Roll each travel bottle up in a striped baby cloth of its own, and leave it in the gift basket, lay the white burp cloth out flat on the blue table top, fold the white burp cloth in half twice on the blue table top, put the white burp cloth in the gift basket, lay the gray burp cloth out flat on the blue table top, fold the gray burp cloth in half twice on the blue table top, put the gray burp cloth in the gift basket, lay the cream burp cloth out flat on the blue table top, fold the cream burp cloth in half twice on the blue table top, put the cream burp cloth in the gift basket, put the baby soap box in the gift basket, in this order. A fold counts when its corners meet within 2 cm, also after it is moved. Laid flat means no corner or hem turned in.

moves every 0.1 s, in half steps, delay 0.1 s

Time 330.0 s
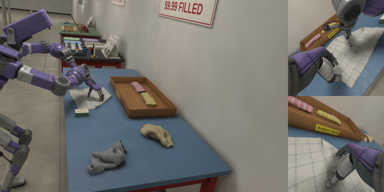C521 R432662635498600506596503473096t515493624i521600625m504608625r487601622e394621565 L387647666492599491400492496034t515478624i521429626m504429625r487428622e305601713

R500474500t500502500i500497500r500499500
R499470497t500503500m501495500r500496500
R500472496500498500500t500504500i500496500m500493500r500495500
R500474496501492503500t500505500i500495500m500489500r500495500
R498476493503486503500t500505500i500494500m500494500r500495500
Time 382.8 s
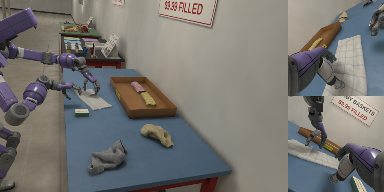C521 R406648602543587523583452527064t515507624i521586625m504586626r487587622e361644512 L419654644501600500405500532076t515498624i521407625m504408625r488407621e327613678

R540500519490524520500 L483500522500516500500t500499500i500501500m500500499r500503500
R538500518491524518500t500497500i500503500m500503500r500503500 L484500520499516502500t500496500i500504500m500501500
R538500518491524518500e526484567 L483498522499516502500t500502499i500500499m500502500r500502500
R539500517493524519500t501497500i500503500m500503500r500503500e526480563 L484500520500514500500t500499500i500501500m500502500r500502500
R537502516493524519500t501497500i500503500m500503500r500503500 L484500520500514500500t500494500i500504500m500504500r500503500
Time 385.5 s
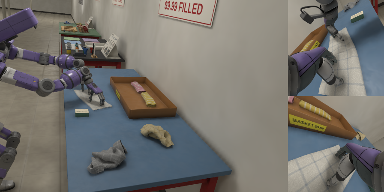C521 R438663618500600500594500466083t515497624i521595626m504596625r487596622e370627565 L409663658501600500416501554058t515490625i521417625m504417625r488416621e317617685

hold
hold
L498506499i501500500
L496506500499496502500t500499499
R500504500t500501500 L493506502499494502500
L489506502500490500500
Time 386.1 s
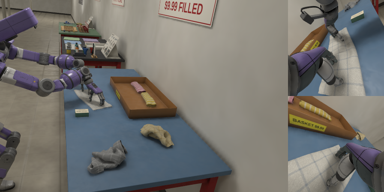C521 R438663618501600500594499466083t515498624i521595626m504596625r487596622e370627565 L408663658500600500415501552057t515489624i521417625m504416625r488416621e316617686

L486506503500488500500t501500500
R501504503499498502500 L484506503501484503500m500502501
R503504503499496502500 L485504501501484503500t501501501
R505504504502492501500 L483506500499484502500i500501501
R505504504502490501500 L482506496499484502500i500501500
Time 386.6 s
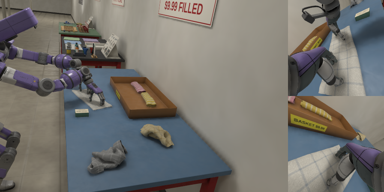C521 R438663618500600500595499468083t515498624i521595626m504596625r487596622e370627565 L405663658501600500409501541057t515489624i521417625m504417626r488416621e312617689

R506504507502486501500 L482506491501482503500
R509504510499482502500 L483506487501482503500
R511504511499480502500 L484508486499480502500m500501500
R508504512502478501500 L482508485499478502500
R508504512502478501500 L481506482499478502500
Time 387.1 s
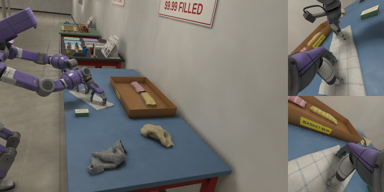C521 R440663620501600500599499483083t515498624i521595626m504596625r487596622e371626564 L401663655501600500403501525057t515489625i521418625m504417626r488416621e308618690

R508504514501478503500m501500500 L482506480499478502500
R510504514499478502500 L484506479499478502500
R510504514500478500500 L484506479501478503500
R508504514502478501500 L485508477501478503500
R506504513501478503500i500501500 L487506478499480502500
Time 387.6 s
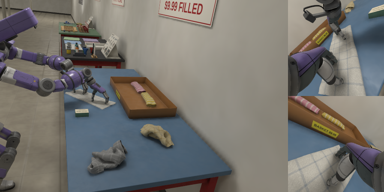C521 R442663624501600500600499503083t515498624i521595626m504596625r487596622e372626563 L397663650500600500400500505057t515489625i521418625m504417625r488416621e308620690

R505504515501478503500 L486506480499480502500
R507504515500480500500 L488506481499480502500t500500499
R506504513500482500500i499500500m501501501 L492506482500484500500
R504504512501484503500 L493506485500486500500m500500499
R503504510501488503500 L494506487499488502500
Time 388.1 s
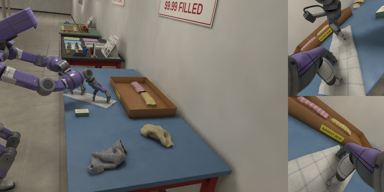C521 R444663627500600500598500519083t515498624i521596626m504596625r487596622e372624564 L394663645501600500401501490057t515489624i521418625m504417625r488416621e309623688

R502504507499492502500 L495504490499490502500t500500501
R500504504500494500500
Ri501500500 Lm500500501
hold
Rm499500500 Lt501501500i499499500
